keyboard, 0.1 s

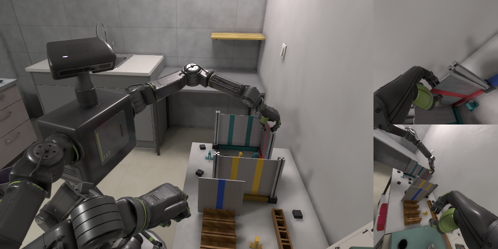R -36 456 369, 23 94 25, 63 -34 69, 17, tips 15 31 124, 24 63 125, 6 63 125, -10 40 66, -21 40 59. L 393 596 982, 8 97 25, -100 7 6, 21, tips 15 -29 124, 24 -65 125, 7 -65 125, -10 -41 61, -22 -40 55. Base. Camera 793, 0 50 87, 100 0 0

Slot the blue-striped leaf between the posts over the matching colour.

L> x1 ring 0 -1 1 little 0 0 1
